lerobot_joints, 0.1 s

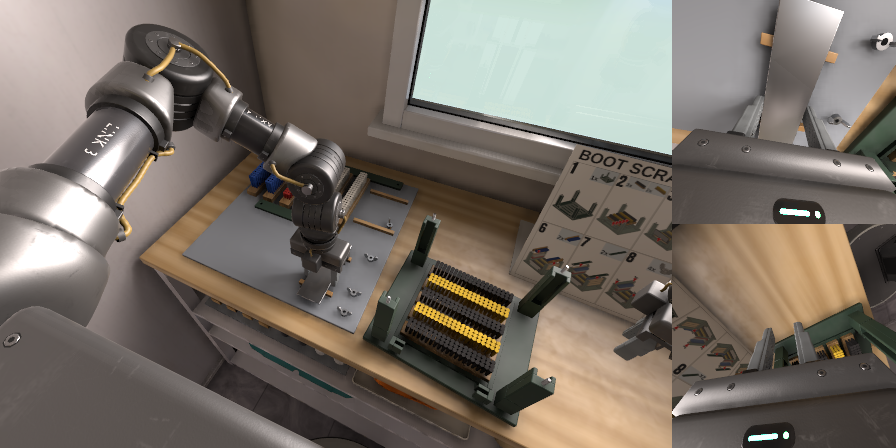R joints 113 43 -125 118 -66 6 97, 461 -318 146, 0 0 -100, -90 44 0, 28. L joints 95 25 -125 110 -58 -6 -11, 459 202 27, -1 0 -100, -5 -100 0, 55. Torso joints 740. Base. Camera 123 30 632, 61 25 -76, 38 -93 0
{"right_j1.pos": 112.7, "right_j2.pos": 43.3, "right_j3.pos": -124.7, "right_j4.pos": 118.2, "right_j5.pos": -66.3, "right_j6.pos": 5.9, "right_j7.pos": 97.0, "right_grip.pos": 25, "left_j1.pos": 95.1, "left_j2.pos": 24.7, "left_j3.pos": -124.7, "left_j4.pos": 110.1, "left_j5.pos": -57.7, "left_j6.pos": -5.9, "left_j7.pos": -10.9, "left_grip.pos": 50, "t1.pos": 739.7, "forward.pos": 0.0, "left.pos": 0.0, "turn_left.pos": 0.0}

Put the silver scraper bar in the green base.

{"right_j1.pos": 113.5, "right_j2.pos": 43.1, "right_j3.pos": -124.1, "right_j4.pos": 118.5, "right_j5.pos": -66.3, "right_j6.pos": 6.8, "right_j7.pos": 95.2, "right_grip.pos": 25, "left_j1.pos": 96.2, "left_j2.pos": 25.0, "left_j3.pos": -124.3, "left_j4.pos": 111.2, "left_j5.pos": -58.4, "left_j6.pos": -5.2, "left_j7.pos": -10.3, "left_grip.pos": 41, "t1.pos": 740.0, "forward.pos": 0.0, "left.pos": 0.0, "turn_left.pos": 0.0}
